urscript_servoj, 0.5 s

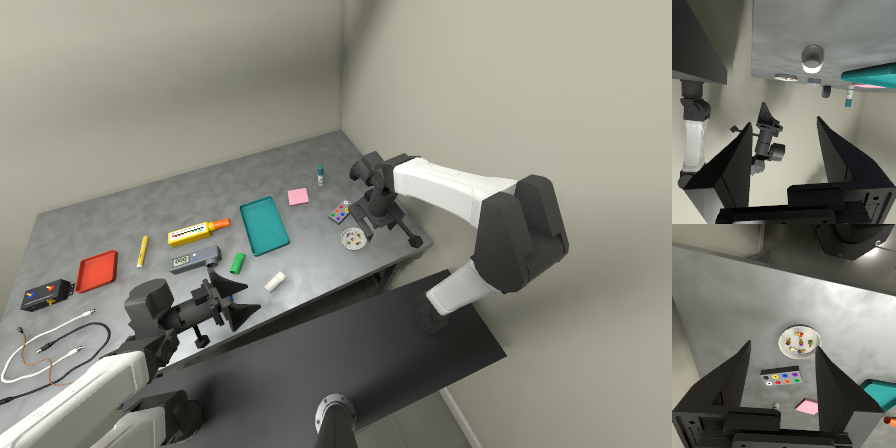R joints 9 -3 119 54 92 -2, 312 -268 124, 18 -1 -98, -19 98 -4, 75. L joints 10 -25 167 -17 33 -19, 259 127 104, 29 -91 -31, 91 36 -20, 75. Camera 21 -24 695, 53 -19 -83, -34 -94 0
servoj([0.1602, -0.0521, 2.0698, 0.9439, 1.6096, -0.0361]) # right
rq_move(0) # right
servoj([0.1734, -0.4304, 2.9189, -0.2935, 0.5687, -0.3319]) # left
rq_move(0) # left

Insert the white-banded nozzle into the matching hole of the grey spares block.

servoj([0.2556, 0.1505, 2.0295, 0.6747, 1.6114, -0.0211]) # right
